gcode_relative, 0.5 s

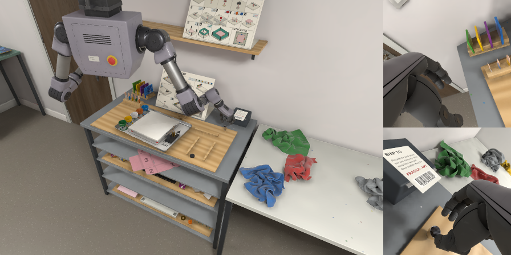R 291 -578 80, 0 0 -100, -9 -100 0, 33, tips 15 23 124, 23 71 125, 5 71 125, -11 40 66, -27 38 59. L 380 330 251, -9 0 -100, -100 0 9, 57, tips 15 -11 124, 24 -82 125, 5 -83 126, -11 -40 66, -27 -38 60. Base. Camera -1016 -585 1019, 78 14 -61, 20 -98 2

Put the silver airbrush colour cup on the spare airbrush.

T1 G91 G1 X-0.4 Y-0.5 Z-37.1 A0.0 B0.0 C0.0 S33.5
